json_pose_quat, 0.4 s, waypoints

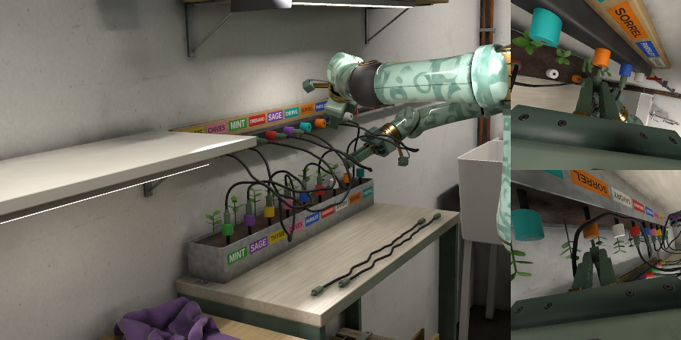R 626 -252 1013, 57 68 -46, -77 64 -1, 12. L 623 -161 1136, 45 -58 -68, 0 -76 65, 12. Base. Camera -202 1384 1362, 57 -80 -20, -82 -57 -4
{"right": {"position": [0.626, -0.252, 1.013], "rotation": [0.471, -0.367, 0.772, 0.218], "gripper": 0.012}, "left": {"position": [0.623, -0.161, 1.136], "rotation": [0.336, 0.913, 0.082, 0.217], "gripper": 0.012}, "base": [0.000, 0.000, 0.000]}

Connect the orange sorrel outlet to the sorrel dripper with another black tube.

{"right": {"position": [0.628, -0.252, 1.007], "gripper": 0.000}, "left": {"position": [0.629, -0.160, 1.135], "gripper": 0.000}}
